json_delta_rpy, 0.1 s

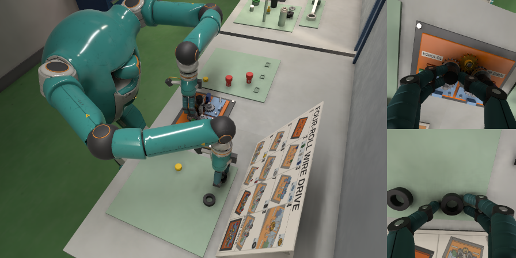R 624 -229 17, 1 1 -100, -10 99 1, 41, tips 0 -30 145, 12 29 147, -12 29 146. L 433 -31 78, -1 0 -100, -23 97 0, 17, tips 0 18 145, 12 -14 146, -12 -17 146. Base. Camera 768 -661 786, -31 57 -76, 91 41 -6

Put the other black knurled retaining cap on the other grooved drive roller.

{"right": {"grip": 0.32}, "left": {"position": {"x": 0.1, "y": 0.1, "z": -0.5}, "rotation": {"roll": 0.2, "pitch": 0.0, "yaw": 6.3}, "grip": 0.12, "thumb": {"thumb_x": 0.0, "thumb_y": 3.5, "thumb_z": 1.0}, "index": {"index_x": 0.0, "index_y": -3.1, "index_z": 1.0}, "middle": {"middle_x": 0.0, "middle_y": -3.1, "middle_z": 1.0}}}
